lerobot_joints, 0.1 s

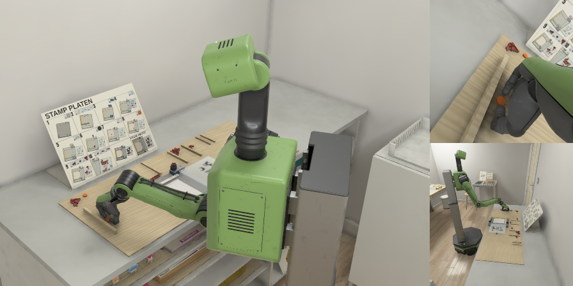R joints 18 17 85 -69 27, 579 -322 3, 0 -1 -100, 89 -46 0, 11, tips 17 29 106, 17 66 107, 6 43 74, -10 40 66. Torso joints 720. Base. Camera -107 891 1067, 22 -84 -49, -96 -26 2
{"j1.pos": 17.9, "j2.pos": 17.1, "j3.pos": 84.6, "j4.pos": -69.4, "j5.pos": 26.9, "grip.pos": 11, "thumb_x.pos": 17.2, "thumb_y.pos": 28.5, "thumb_z.pos": 106.2, "index_x.pos": 17.4, "index_y.pos": 65.8, "index_z.pos": 107.3, "middle_x.pos": 6.3, "middle_y.pos": 43.3, "middle_z.pos": 73.8, "ring_x.pos": -9.7, "ring_y.pos": 40.0, "ring_z.pos": 66.0, "t1.pos": 720.4, "forward.pos": 0.0, "left.pos": 0.0, "turn_left.pos": 0.0}

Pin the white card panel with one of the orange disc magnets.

{"j1.pos": 17.9, "j2.pos": 17.1, "j3.pos": 84.6, "j4.pos": -69.4, "j5.pos": 26.9, "grip.pos": 7, "thumb_x.pos": 17.2, "thumb_y.pos": 33.5, "thumb_z.pos": 106.2, "index_x.pos": 17.4, "index_y.pos": 61.8, "index_z.pos": 107.3, "middle_x.pos": 6.4, "middle_y.pos": 43.4, "middle_z.pos": 73.1, "ring_x.pos": -9.8, "ring_y.pos": 39.9, "ring_z.pos": 65.6, "t1.pos": 720.4, "forward.pos": 0.0, "left.pos": 0.0, "turn_left.pos": 0.0}
